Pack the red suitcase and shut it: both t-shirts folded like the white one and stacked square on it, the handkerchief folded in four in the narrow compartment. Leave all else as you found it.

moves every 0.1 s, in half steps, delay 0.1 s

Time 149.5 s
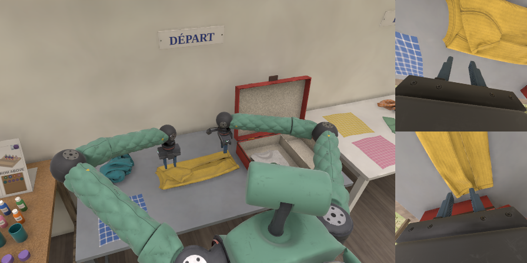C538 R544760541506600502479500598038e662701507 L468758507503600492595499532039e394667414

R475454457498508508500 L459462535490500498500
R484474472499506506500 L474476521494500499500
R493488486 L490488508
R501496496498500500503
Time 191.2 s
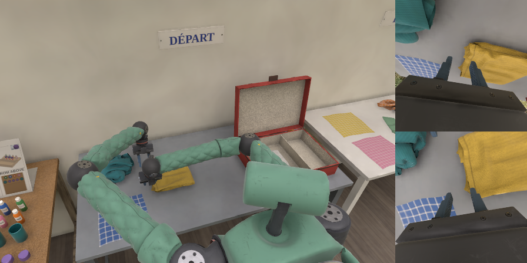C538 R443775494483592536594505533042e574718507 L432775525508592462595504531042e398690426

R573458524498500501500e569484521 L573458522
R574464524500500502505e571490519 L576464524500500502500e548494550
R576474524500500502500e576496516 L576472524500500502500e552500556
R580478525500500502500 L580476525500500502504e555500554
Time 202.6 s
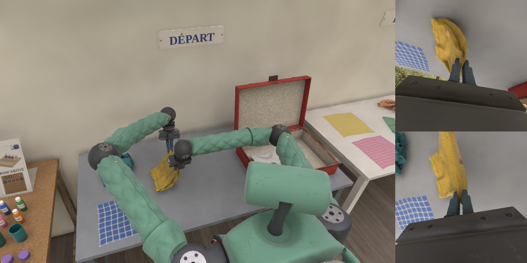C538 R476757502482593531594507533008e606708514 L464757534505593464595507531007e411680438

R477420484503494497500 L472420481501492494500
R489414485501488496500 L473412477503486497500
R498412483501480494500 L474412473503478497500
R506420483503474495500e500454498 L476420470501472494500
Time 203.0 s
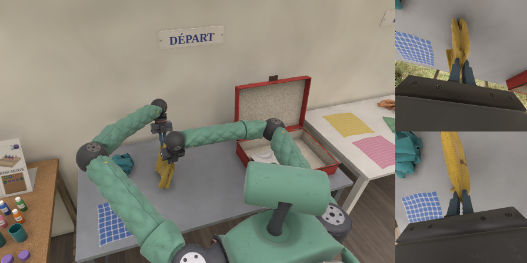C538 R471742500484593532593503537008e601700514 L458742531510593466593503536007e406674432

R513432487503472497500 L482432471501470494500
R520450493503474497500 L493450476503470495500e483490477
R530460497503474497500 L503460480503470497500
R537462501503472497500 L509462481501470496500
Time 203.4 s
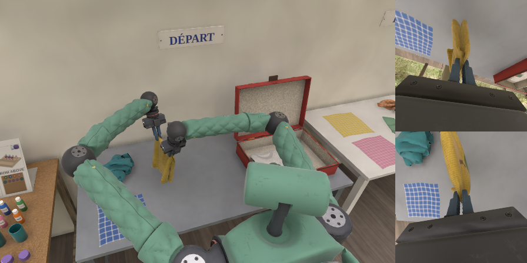C538 R473727497480593530582499557008e606690514 L454727524522593472582499557007e398668420

R542466504501472496500 L517466481501470496500
R546468505501470496500 L519466480503470497500
R548472507503470497500 L524470479505470497500
R552474508503470497500 L527472482503468497500
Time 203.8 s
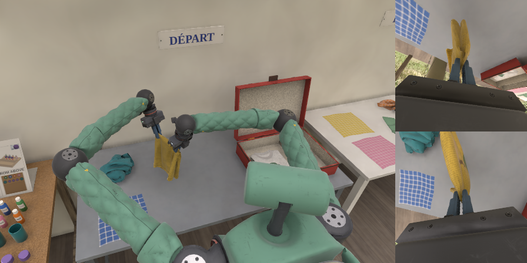C538 R481721498477593528570496571007e614688514 L456721521528593478569496572007e395666415

R553474511502470499500 L533474483503466497500e495490486
R556476515502470499500 L535476484502466499500
R558480516502468499500 L537478484504468499500
R555480517504468499500 L537480484505468497500
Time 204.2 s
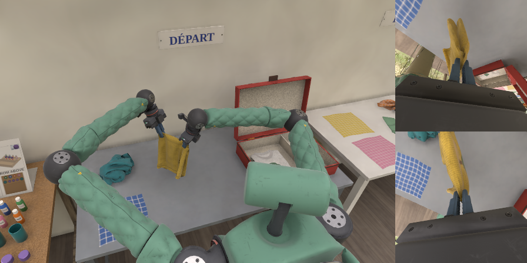C538 R493716501472593524550493586007e631688513 L463716517534593489547493588007e391662407

R552482516504470499500 L537482484505468497500
R552484516505470497500 L537484482504468499500
R549484518505470497500 L541484483504468499500e501486494
R549486520504472499500 L541484485504470499500e505482497
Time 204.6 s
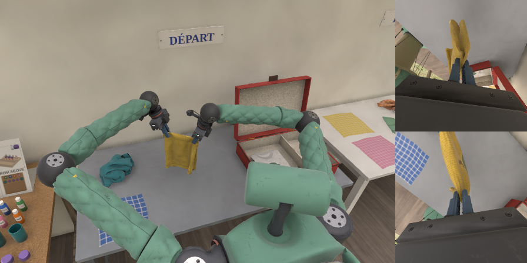C538 R504713505469593520529489595007e644689511 L471712514537593500526489596007e390659402

R553486521504472499500 L544484486504470499500e505482497
R553486521504472499500 L546486486504470499500e508482500
R550486522504470501500 L548486487504468499500
R552488525504470501500 L550486489504468499500
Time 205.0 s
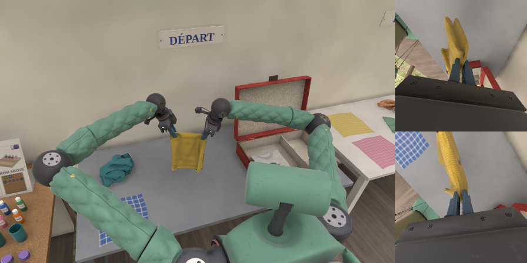C538 R513710509466592517511486598007e653691509 L479710512536593510506487599007e390654400

R554488525504472499500 L554486490506470499500
R554490525506472499500e551512483 L558490491506470501500
R556492526506470501500 L560490492506468501500
R553492527504472501500 L560492492506470501500e534458521
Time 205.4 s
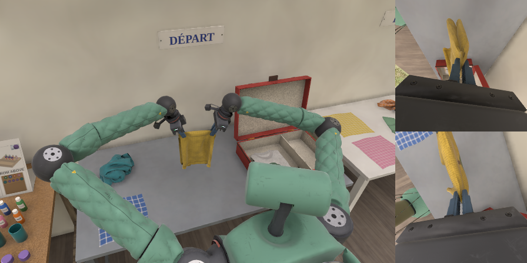C538 R524709515463592512490483598007e665693506 L490708510533592522484483597007e393647399

R542494520504478501500 L549494493504476501500e532464522
R529494515504484501500 L534494496502482499500e526476521
R515496508502490500500 L517496496502490499500e515492516
hold
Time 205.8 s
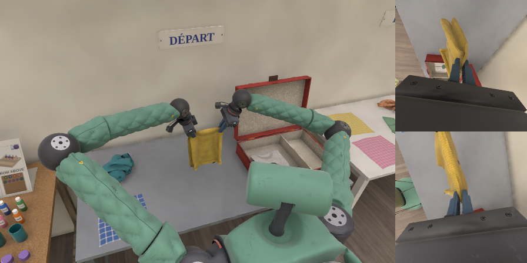C538 R534708520460591508473480594007e675696502 L502707509528591530466480592007e400638401

hold
hold
hold
hold
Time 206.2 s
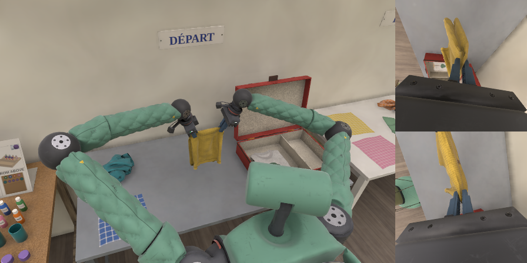C538 R534708520460591508472480594007e675696502 L501707509528591531465480592007e400638401

R501496496
L499496496
hold
hold
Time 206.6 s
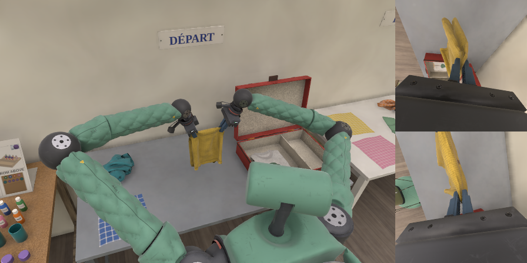C538 R534708520460591508472480594007e675696502 L502707509528591531466480592007e400638401

hold
hold
hold
hold
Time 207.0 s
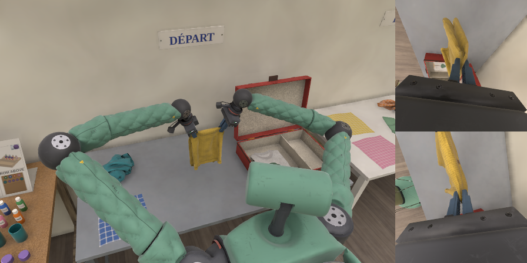C538 R534708520460591508472480594007e675696502 L502707509528591531466480592007e400638401

hold
hold
B500499500
B500494500
B500486500
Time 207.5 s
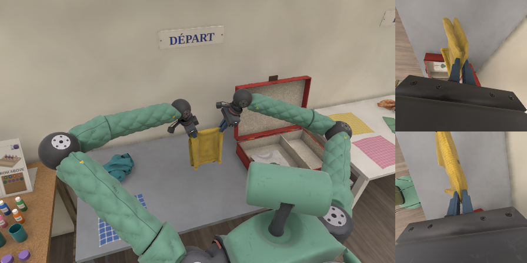C538 R534708520460591508472480594007e675696502 L502707509528591531466480592007e400638401

B500478500
L508496500500498502500 B500471500
B500464500
B500458501
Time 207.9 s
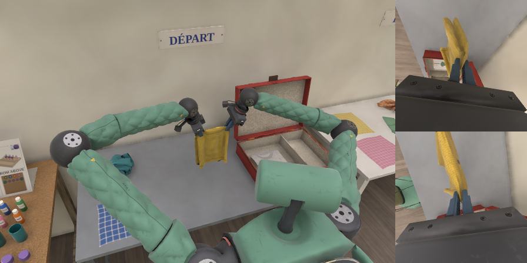C538 R543708524460591508472480594007e683696504 L511707512527591531465480591007e408637404

L502498499 B500453500
R501496496 B500449500
B500445500
B500441500
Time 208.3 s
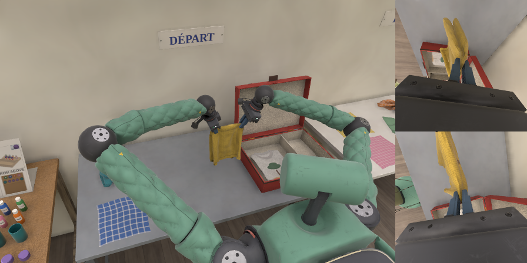C538 R563708530460591508472480594007e701696511 L530707518527591531465480591007e427638410

R504498499 B500439500
B500437500
B500437500
B500440500
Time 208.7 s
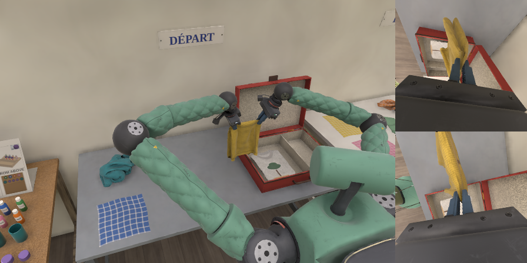C538 R591708540460591508472480594007e732696521 L559707528527591531465480591007e458637420

B500441500
B500442500
B500447500
B500451500
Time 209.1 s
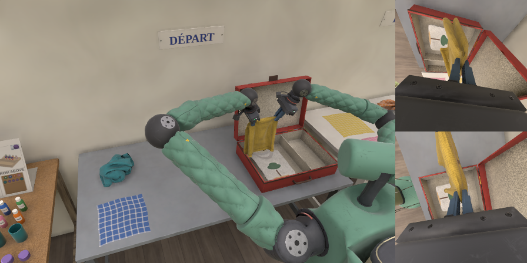C538 R612708547460591508472480594007e750696527 L580707535527591531465480591007e475638426

B500458500
B500463500
B500469500
B500475500
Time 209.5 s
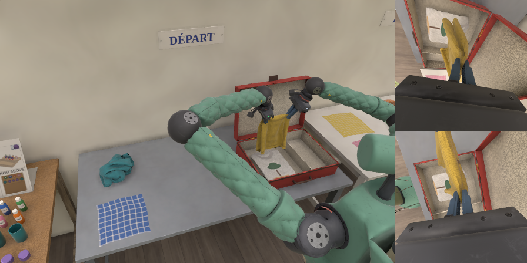C538 R629708552459591507472480594007e767696534 L596707541527591531465480591007e493638432

B500483500
B500490500
hold
hold
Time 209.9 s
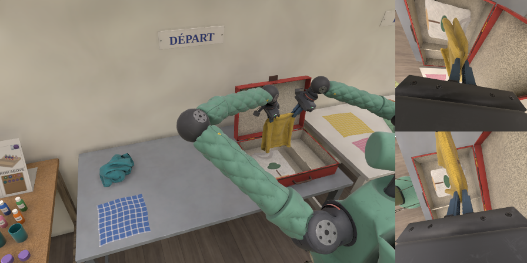C538 R635708554459591507472480594007e775696536 L603707543527591531465480591007e501638435

hold
hold
hold
R502498499
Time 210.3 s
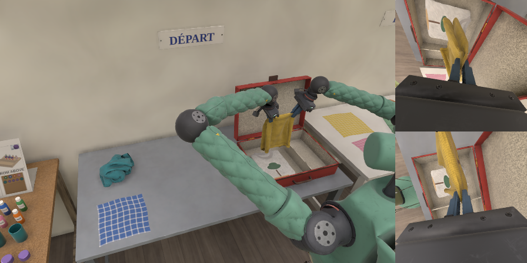C538 R634708554460591508472480594007e776696536 L602707543527591531465480591007e501638435

hold
hold
hold
hold
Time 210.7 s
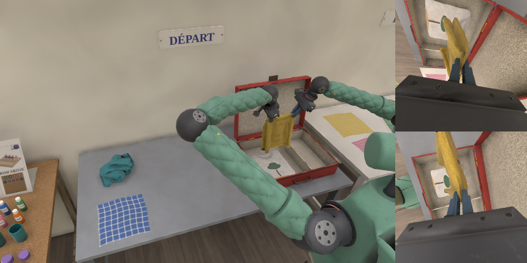C538 R634708554460591507472480594007e775696536 L602707543527591531465480591007e501637435

hold
hold
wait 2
R496496509502500500500 L496498509502500500500
R492498523504502501500 L492500525504500501500
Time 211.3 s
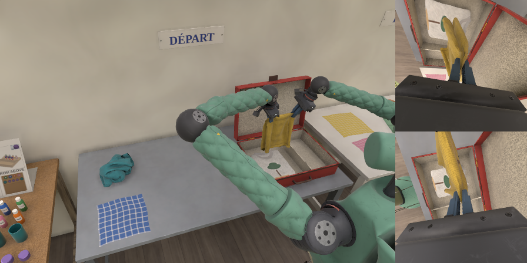C538 R634708554459591508472480594007e775696536 L602707543527591531465479591007e501637435

R489504536506502501500 L488504540506498501500
R487508546508502502500 L486508548508498502500
R486512550510502502500 L486512550510500502500e512514534
R487514546509502504500 L486514548510500502500
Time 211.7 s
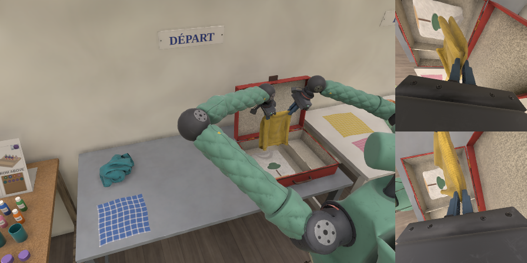C538 R631710565458590513474474593007e773698537 L599710554526590535465474590007e503640440

R490516543507502504500 L485516544508498502500
R491518539508502502500 L488520540508498502500
R489524538506502501500 L489524538
R487530538506500501500 L487530538506498501500
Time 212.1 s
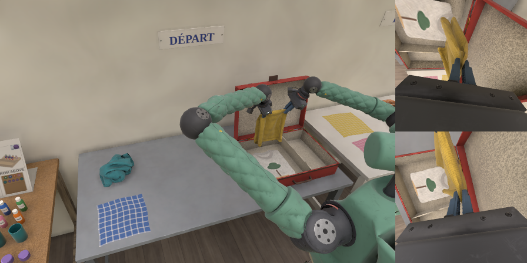C538 R629714573457589518476470592007e772700538 L597714562524589539465470589007e504642444

R487536536506500501500 L487536536506498501500e511524533
R491542531 L489544530e512526536
R493546521 L493544521504500501500
R495546511502500500500 L495546511
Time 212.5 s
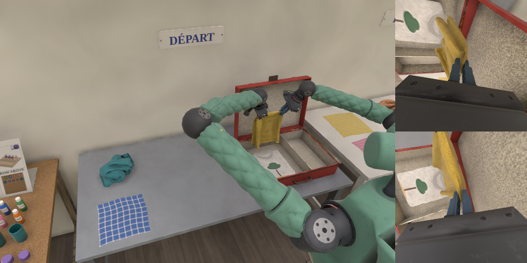C538 R627723581456588520476468592007e770704539 L595723570524588541465468588007e505645449

R497550503e496526501 L498550501
R499550498e498526500 L499550498
R500550492e498528500 L500552492
R503548486e500528498 L501548486
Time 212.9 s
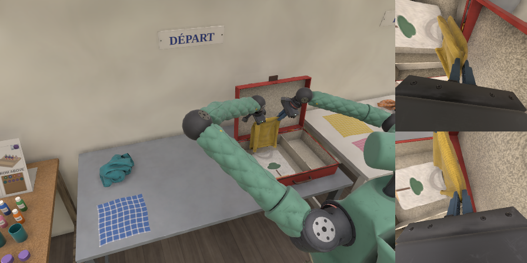C538 R627735582456588520476467591007e770709538 L595734571523588542465467588007e505650452

R508542475 L507542473
R511530464502500500500 L511528464
R516524452 L514524452e500504502
R515520446500500500500 L515518446
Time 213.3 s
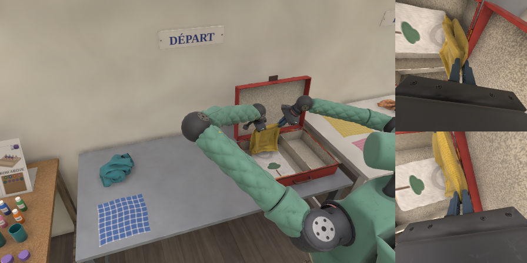C538 R629744575456587521477467591007e775714536 L597744564523588542465467588007e504651452

R515516448 L515516448
R514520452498500500500 L512522451498500500500
R509518461 L509520461
R507514473499498498500 L507514473498500500500
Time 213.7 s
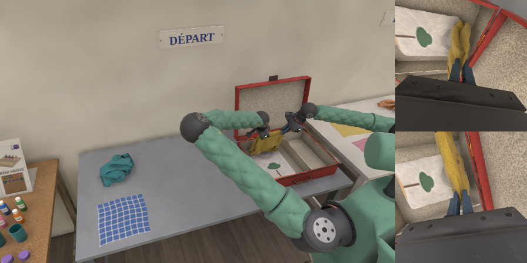C538 R632748566456588520477467592007e779715534 L600748555523588542466467588007e503651450

R504504484 L503504486
R501498494498500500500 L500500492
L499496496
hold
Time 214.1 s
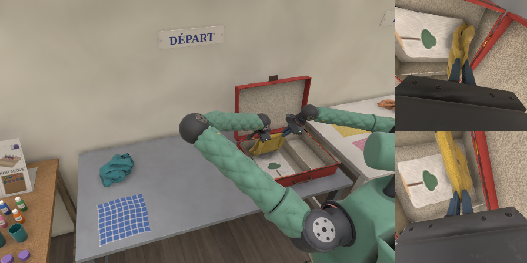C538 R633750564457588519477469592007e780716533 L600749553524588541466468588007e502652449

hold
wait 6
R503498486 L503500488e504502509
R506502477 L506502477e503502505
R510506465502500500500 L509506463e500504502
